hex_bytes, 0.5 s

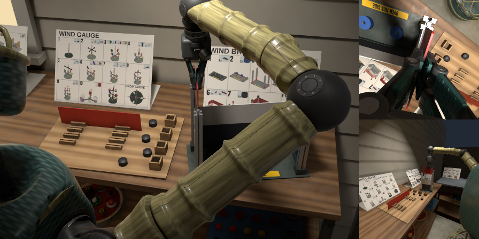R 26 690 1094, 0 100 -1, -100 -1 -6, 2. Base. Camera 1040, -2 61 80, 100 3 0

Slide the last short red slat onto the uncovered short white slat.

802808844800800800FFE800800800
